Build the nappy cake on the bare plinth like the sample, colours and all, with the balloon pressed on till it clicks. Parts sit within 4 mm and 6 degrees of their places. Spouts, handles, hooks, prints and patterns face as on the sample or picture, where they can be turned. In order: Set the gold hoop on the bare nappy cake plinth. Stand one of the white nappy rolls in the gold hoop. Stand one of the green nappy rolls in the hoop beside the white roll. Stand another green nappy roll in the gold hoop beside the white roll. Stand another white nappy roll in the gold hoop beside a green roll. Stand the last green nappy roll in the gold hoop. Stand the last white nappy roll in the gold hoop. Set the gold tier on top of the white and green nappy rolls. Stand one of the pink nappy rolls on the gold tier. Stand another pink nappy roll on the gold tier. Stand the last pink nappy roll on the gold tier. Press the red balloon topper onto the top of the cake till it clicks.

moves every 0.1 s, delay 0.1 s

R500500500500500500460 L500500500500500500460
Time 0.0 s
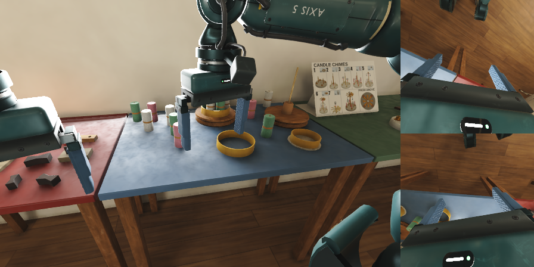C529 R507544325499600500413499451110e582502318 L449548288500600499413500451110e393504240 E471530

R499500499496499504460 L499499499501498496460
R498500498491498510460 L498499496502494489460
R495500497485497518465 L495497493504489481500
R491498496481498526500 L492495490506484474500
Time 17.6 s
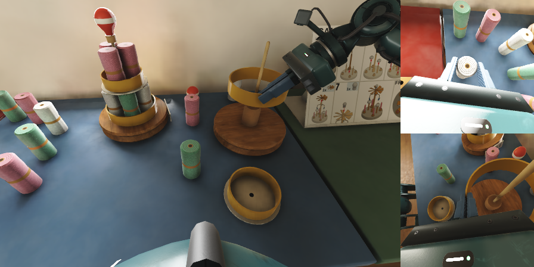C543 R534557341428569501502501600003e619540284 L346575337515571569598499480045e367540230 E501543

R501537499
R500529499 L500501499500500500497
R500522500
R501519500 L500500500
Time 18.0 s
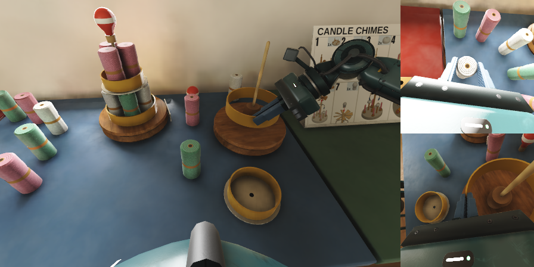C543 R534572341428569501502501600003e620545282 L346575337515570569598499480045e367541230 E501543

R501517500
R500516500
R500513500
R500509500500499500500
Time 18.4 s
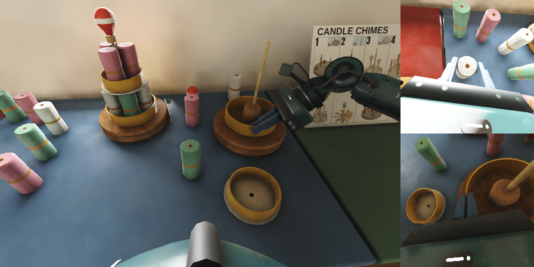C543 R535579341428570501502501600003e621548281 L346575337515571569598499480045e367541230 E501543

hold
hold
hold
R500500500500500500515
hold
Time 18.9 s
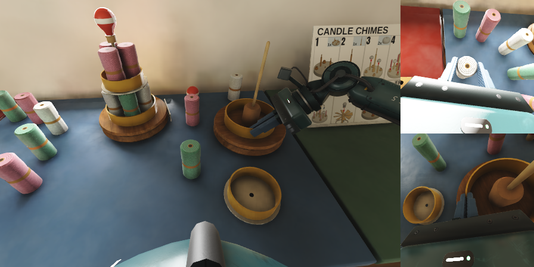C543 R535581341428569500501501600004e620549281 L346575337515571569598499480045e367541230 E501543

hold
hold
hold
hold
R500496500 L501494500
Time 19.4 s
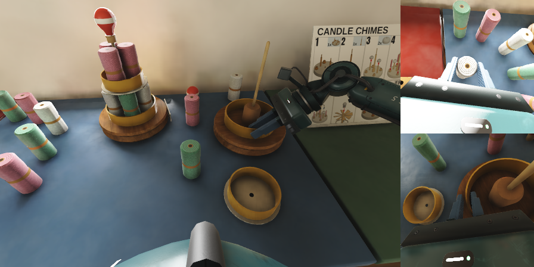C543 R535581341428569500501501600018e620549281 L346575337515571569598499480045e367541230 E501543

R500487500 L502483499500501500500
R501476497500503500500 L508470498500503500500
R502466493500508500500 L518460497500505500500
R504463485501511500540 L531457496500507500500
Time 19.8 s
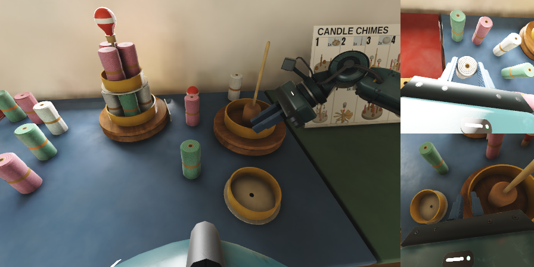C543 R535573340428570503505501600018e621547280 L348566337517571569597499477045e367540230 E501543

R508465475501513500540 L540462495500507500500
R510471469500513500540 L546469494500507500500
R511477466500512500534 L550475495500507500500
R509484470500510499500 L553480497500507500500
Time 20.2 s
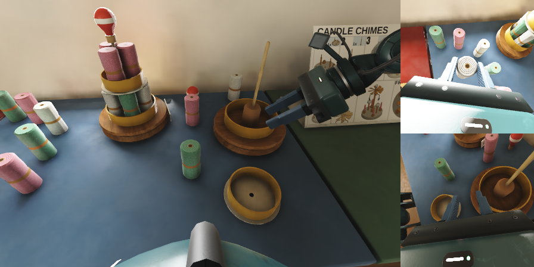C543 R538559329430570517523500597045e628541270 L366550334523571567595500468045e367540230 E501543

R507490477500507500500 L554483499500507499500e501500506
R504494485499505500500e506494483 L555486500500507499500e500499510
R502497491499503500500 L555488501500507500500e500497512
R501498496 L556490503500507500500
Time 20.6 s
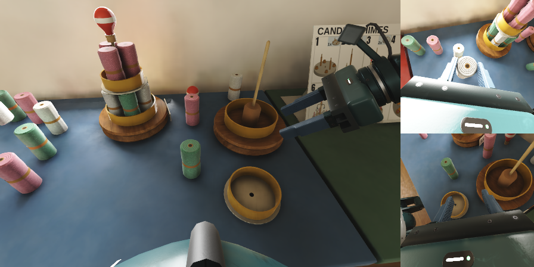C543 R541555320433570524534500594066e633538259 L389543334530571564591499458045e367539232 E501543

L556492504500507499500
R500500500 L556493505500508499500
L556493506500507500500
L556495507500507500500
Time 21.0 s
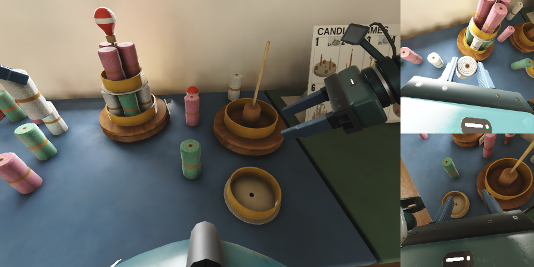C543 R541555319433570524534500594066e633537258 L414540335537571560586499449045e367536240 E501543

L556496509500507500500e506486532
L555497510500507500500e508484534
L555497511501507500500e511484536
L555498512501507499500e515484538
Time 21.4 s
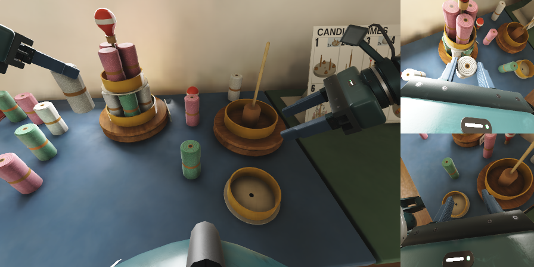C543 R541555319433570524534500594066e633537258 L438539339542571556580500440045e369531254 E501543

L555499512500507499500
L555499513500507500500
L554500515500507500500
L554501516500507500500
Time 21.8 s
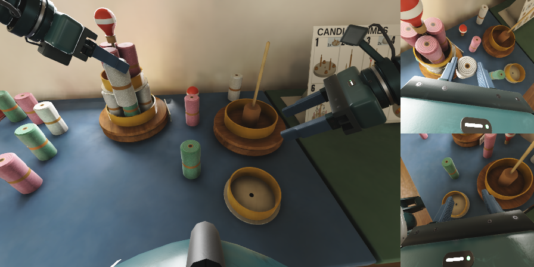C543 R541555319433570524534500594066e633537258 L462539345548571551574499432045e377524272 E501543

L554502516501507500500
L553503516501507500500e534490535
L553503517500507499500e536491532
L552503518500506499500
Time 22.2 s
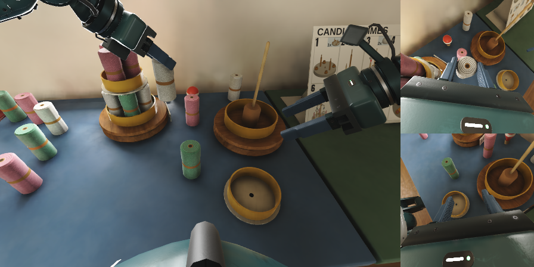C543 R541555319433570524534500594066e633537258 L485540352553571546566499425045e391520289 E501543

L552504518500506500500
L552506518501507500500
L552507518501507500500
L551508517501507500500
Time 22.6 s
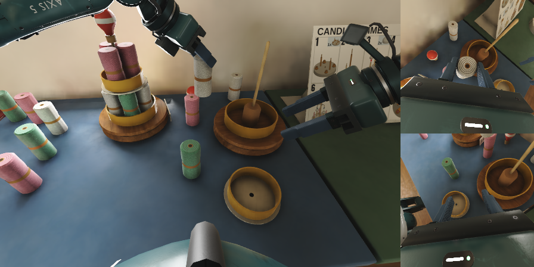C543 R541555319433570524534500594066e633537258 L508542360558571540558499419045e409518302 E501543

L551508516500506500500
L546508514500506500500
L536508511501505499500
L524506507501503499500
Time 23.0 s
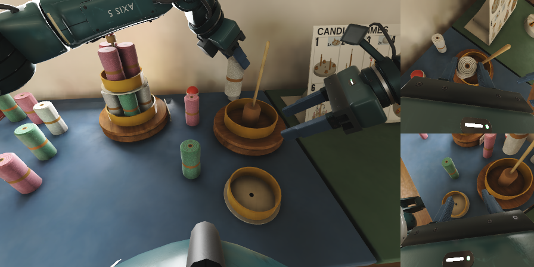C543 R541555319433570524534500594066e633537258 L528545367561571534550499413045e429520310 E501543

L513503504
L506501502500501500500
L502500501
hold
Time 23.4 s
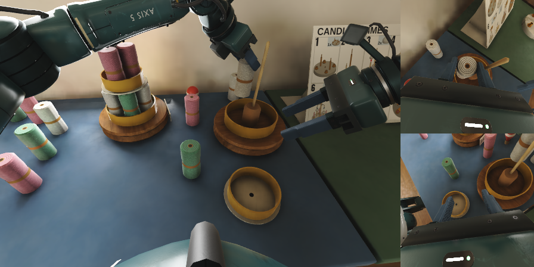C543 R541555319433570524534500594066e633537258 L534547368562571533548499412045e437522311 E501543

hold
L499507500
L499515500501499500500
L499521500
